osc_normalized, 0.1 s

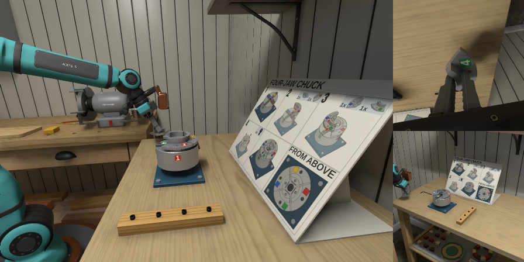R 502 236 922, 46 5 -89, -13 99 -2, 12. Camera 646 -569 1134, 2 96 -28, 100 -3 -4

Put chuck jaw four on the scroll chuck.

[0.025, -0.109, 0.049, -0.022, 0.006, 0.160, 1.00]
